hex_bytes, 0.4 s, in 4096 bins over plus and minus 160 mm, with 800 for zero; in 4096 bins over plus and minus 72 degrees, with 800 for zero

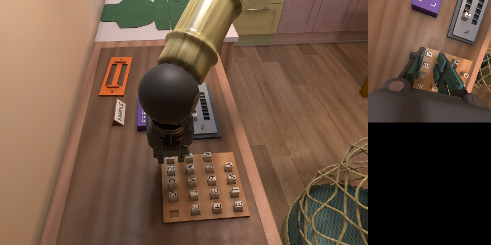R -25 474 400, -3 94 34, 100 -1 9, 30. Camera 555, 1 70 71, 100 -1 0

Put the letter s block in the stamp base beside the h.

7C17F683F800800800BB4
